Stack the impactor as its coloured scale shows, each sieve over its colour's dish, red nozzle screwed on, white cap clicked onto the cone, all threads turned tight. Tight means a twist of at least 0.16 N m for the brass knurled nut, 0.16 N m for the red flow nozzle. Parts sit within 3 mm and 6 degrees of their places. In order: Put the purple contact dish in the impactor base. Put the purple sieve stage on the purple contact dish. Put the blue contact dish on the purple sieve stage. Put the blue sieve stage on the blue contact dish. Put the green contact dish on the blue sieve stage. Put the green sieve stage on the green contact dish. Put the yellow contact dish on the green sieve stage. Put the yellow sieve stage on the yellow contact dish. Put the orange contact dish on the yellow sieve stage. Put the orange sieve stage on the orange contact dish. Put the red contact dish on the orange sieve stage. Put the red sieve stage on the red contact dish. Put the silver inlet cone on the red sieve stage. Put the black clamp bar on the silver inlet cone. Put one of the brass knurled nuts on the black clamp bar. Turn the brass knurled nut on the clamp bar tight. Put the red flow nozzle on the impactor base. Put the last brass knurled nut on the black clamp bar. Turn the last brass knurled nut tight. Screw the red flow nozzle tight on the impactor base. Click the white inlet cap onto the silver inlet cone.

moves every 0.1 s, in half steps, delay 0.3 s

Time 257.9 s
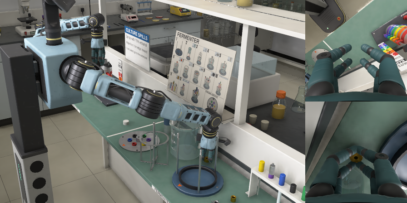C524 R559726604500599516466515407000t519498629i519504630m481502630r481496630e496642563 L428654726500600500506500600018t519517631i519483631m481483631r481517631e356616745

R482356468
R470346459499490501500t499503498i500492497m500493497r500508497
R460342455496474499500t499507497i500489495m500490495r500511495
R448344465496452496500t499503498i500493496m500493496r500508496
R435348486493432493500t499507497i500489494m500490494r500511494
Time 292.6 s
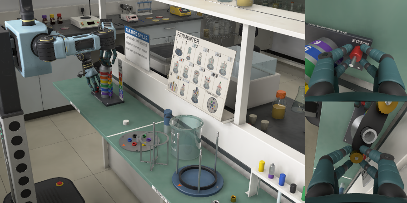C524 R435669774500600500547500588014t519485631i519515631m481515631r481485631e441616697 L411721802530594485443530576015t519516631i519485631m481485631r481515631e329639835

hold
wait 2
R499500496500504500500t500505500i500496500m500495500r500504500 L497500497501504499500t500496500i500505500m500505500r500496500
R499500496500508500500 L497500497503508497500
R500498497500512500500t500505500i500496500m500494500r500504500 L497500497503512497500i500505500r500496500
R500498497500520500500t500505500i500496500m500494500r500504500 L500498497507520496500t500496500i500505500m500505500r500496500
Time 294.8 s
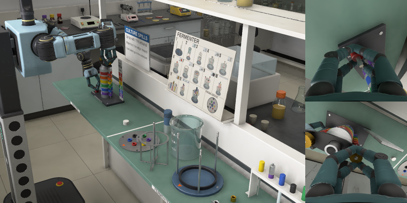C524 R436670774500600499572499431000t520497629i519503629m481505631r481499628e441614697 L410722802530594485595470506000t519500627i519494632m481498630r481507631e332632836

R499498496500650500500 L497498497545642477500
R499496496500650500500 L499498496548642477500
R499496496501650499500i500464469 L499498496545634477500
R499496496501650499500m500459464 L497500497532596484500i500540464
R499498496500652500500m500459463 Lt499483489i500539468m500535471r500462470
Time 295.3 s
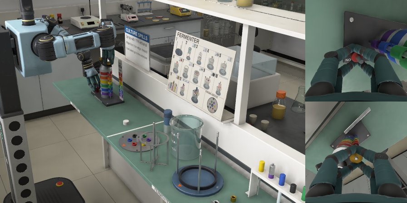C524 R436670774500600500473500404000t520496629i519504630m481506632r481500627e441613697 L411721802531594484547471417000t520500627i519493632m481498630r481507631e335628836

R499498496500652500500e497488500 L499498496507520496500t499482488i500540466m500534471r500462469
R499498496500652500500 Lt498484490i500537470m500531475r500464473
R499496496500650500500 Lt498482488i500541465m500534470r500461468
R499496496500650500500 Lt498481487i500542462m500536468r500459465
R499496496501650501500
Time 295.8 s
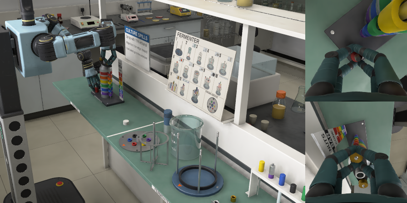C524 R436670774500600500402500478000t520496630i519504630m481507632r481500627e441611697 L411721802530594485486489402000t520499626i519494632m481499629r481507631e337626836

R499496496501642499500 Lm500535469
R497496497501602499500
R497496497501556499500
hold
R499496496501506501500t499523486i500469477m500463471r500526481
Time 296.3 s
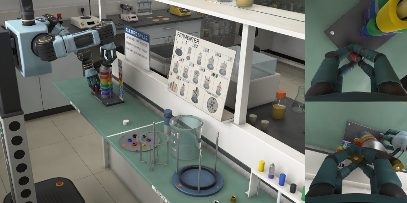C524 R436670774500600500434500575000t520496630i519504630m481507632r481500627e440609697 L411721802530594485485489402000t520499626i519493633m481500629r481507631e337625836

Rt499520489i500473481m500467476r500522485
hold
R497498497500498500500t499517490i500476483m500470479r500519487 L499498496500498500500t499484490i500540467m500532474r500461469
R497498497500494500500t499507496i500488493m500483489r500507496 L499498496497494500500t499496497i500524483m500516488r500477484
R497498497500490500500t499495500i500504500m500501497r500491503 L499498496496490501500t499510503i500501496m500493500r500500497
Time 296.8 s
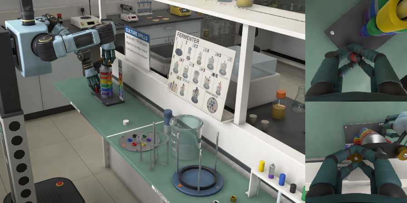C524 R436670774500600500454500589000t520495630i519505630m481507632r481500627e440609697 L411721802530594485485489402000t520499626i519493633m481499629r481508632e337625836

R497498497500488500500t499490501i500510501m500508499r500486504 L499500496496488501500t499515505i500492499m500485503r500508500
R497498494501464499500r500485504 L497498497490466504500t499516505i500491500e504502499
R497500494501422499500i500509501m500510501r500487503 L497498497477426511500t499514505i500492501m500486504r500510502
R499500496500382500500m500504501 L499500499466390517500t499505501i500495500r500504500
R501500499500360500500i500501500m500501500r500498500 L501500499458368520500t499500500i500498500m500497500
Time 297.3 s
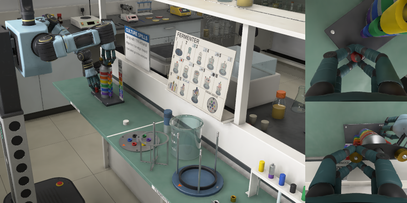C524 R436670774499600500450500587001t519490630i519508630m481507630r481494629e440609697 L411721802530594484490487401000t520505628i519493630m481496628r481507630e337626836

R501500499500352500500r500501500 L500500500455362523500m500500499e492518500
R500500497500350500500 L499498499455360523500t500498500i500501500
R499498496500350500500r500502500 L500498497455360523500m500501500
R499498496500350500500 L499498496455360523500t500499500
R499500496501350499500 L500498497455360523500e490520499
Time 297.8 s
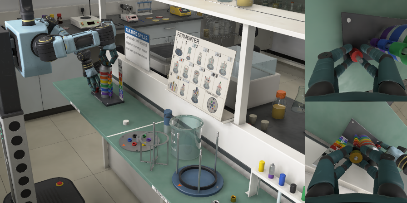C524 R436670774499600500404499528014t519485631i519515631m481515631r481483631e441611697 L411722802531594485558469424016t518516631i519484631m481484631r481515631e335629836

R499500499501350499500 L499498499455360523500
R499498499501350499500 L499500499455360523500
R500498497500350500500 L500500497456360521500e493514499
R499498496500350500500 L500498497455358523500
R499500496500350500500 L500498497455358523500
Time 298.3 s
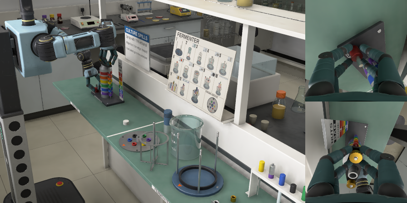C524 R435670774500600500429500429014t519485631i519515631m481515631r481485631e441613697 L411721802531594485594472519014t518515631i519485631m481485631r481515631e332632836

R499500496500350500500 L497498497455360523500
R499500496500350500500 L497498497455360523500e494516497
R499498499500350500500 L499498496453360521500
R500498497501348499500 L500498497455360523500
R500498497500348500500 L500500497462384518500
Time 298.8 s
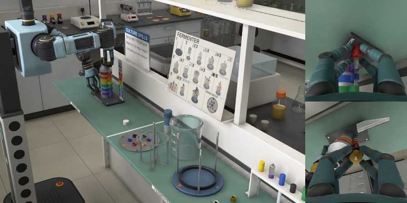C524 R435670773500600500529500404014t519485631i519515631m481515631r481485631e441614697 L411722802531594485533504594014t518515631i519485631m481485631r481515631e330636836

R500498497500350500500 L499500499477426511500
R499498496500350500500
R497500497500350500500
R499500496500350500500
R500500497500350500500 L500498497500500500500
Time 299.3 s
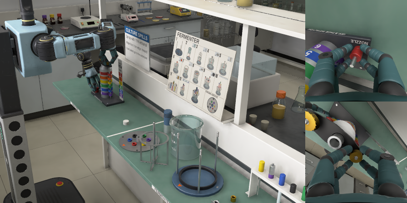C524 R436670773500600500598500480014t519485631i519515631m481515631r481485631e441615697 L411722802531594485447530580014t518515631i519485631m481485631r481515631e328639835

R500498497500350500500
R500498497500350500500
R500498497500376500500
R499500499500420500500
hold
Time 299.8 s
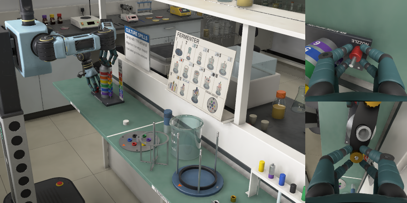C524 R435670773500600500564500577014t519485631i519515631m481515631r481485631e441616697 L411721802531594486444530577014t518515631i519485631m481485631r481515631e328639835

hold
R499498496
hold
Rt500505500i500496500m500495500r500506500 Lt500494500i500505500m500505500r500496500
R499498496500504500500 L499498499501504499500
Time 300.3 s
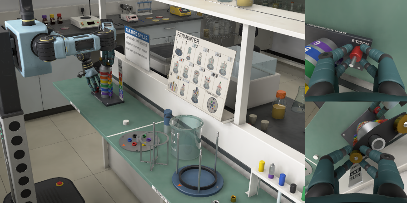C524 R435670774500600500513500599014t519485631i519515631m481515631r481485631e441617697 L411721802531594486444530577014t518515631i519485631m481485631r481515631e328639835

R500498497500508500500t500505500m500495500r500506500 L499498499501508499500t500494500i500505500m500505500r500496500
R499500499500512500500t500505500i500496501m500495500r500506500 L499500499504512499500t500494500i500505500m500505500r500496500
R499500499500520500500t500505500i500496501m500495500r500506500 L500500497506518497500t500494500i500505500m500505500r500496500
R497500497500558500500t500505500i500495500m500495500 L499498496517552491500i500505500m500506500r500496501e510488501
R499498496500600500500i500494500m500495500 L500498497530592484500r500496500
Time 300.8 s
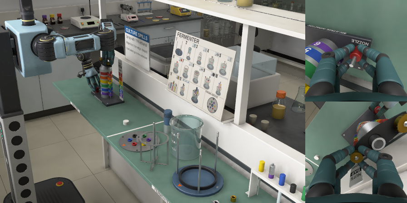C524 R436670773500600500516500599005t519490631i519512631m481510631r481491631e441617697 L411721802531594485446530578003t518509631i519490631m481489631r481511631e328639835

R499498496500632500500t499511494i500482491m500482491r500518490e499490501 L500498497540622480500t500498499i500502499m500502499
R499498496500644500500t499522486i500468478m500467477r500533477 L499500499545636477500t500487493i500518490m500518490r500483491
R500498497501648499500t500529479i500460465m500459464r500541464 L499498499547640476500t499479487i500532479m500531479r500470480
R500498497501650499500 L499498499547640476500t499471479i500542464m500540465r500461466e516482501
R500498497501652499500i500464468m500461466r500537467 L499498499547640476500
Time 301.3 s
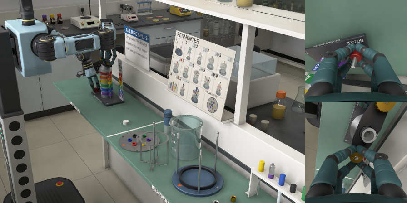C524 R435670773500600500567500575000t519495631i519506631m481507632r481495631e441616697 L411721802531594485496517598000t519505632i519492632m481493632r481508632e329637835

R499498496501652501500t498526482 L499498499547640476500t498474481r500462467
R499498496501652501500 L499498499547640476500m500537467
R499498496500650500500t498525482 L500498500547640476500e514484500
R499496496500650500500 L500498500547640476500
R499496496501650499500 L499498499547642476500
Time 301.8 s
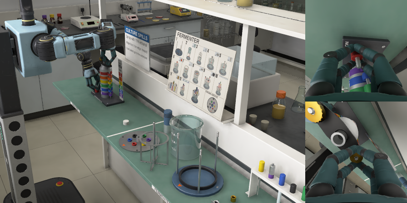C524 R435670774500600500597500477000t520498629i519504630m481505631r481499630e441615697 L411722802531594485581482556000t520501629i519493631m481497630r481506630e331634836

R499498496501650499500i500462467 L500498497547642476500t499475481e518482499
R499498496500650500500 L499498496545640477500
R499498496500652500500 L500498497545640477500
R499496496500652500500 L497498497547640479500e520482497
R499496496500652500500e497488503 L497498497548640477500
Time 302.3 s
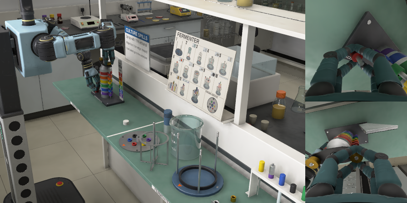C524 R435670774500600500526500404000t520497629i519505630m481505631r481499630e441614697 L411722802531594485582465455000t519501629i519493631m481497630r481506630e333630836

R499496496500650500500 L497498497545634477500
R499498496500650500500 L499498499531596483500r500462468
R500498497500650500500t499524484i500464471m500463469r500533472 L499498499518554490500m500536468
R503498497500652500500t499526481i500461466m500459464r500535467 L500498500507520496500m500535469r500461467
R503498497500648500500t499524483r500535468
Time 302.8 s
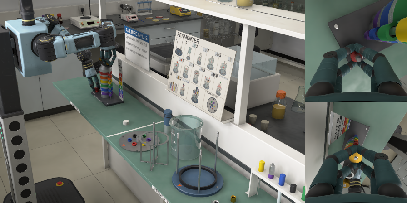C524 R435670773500600500428500431000t520497629i519505631m481506632r481500629e441612697 L411722802530594485501484401000t520501629i519493632m481498629r481507631e336626836

R503498494500620500500r500531471
R506498494501590499500t498523484m500455462r500530472
R506500494500566500500
R501500496500554500500
R500500494500552500500
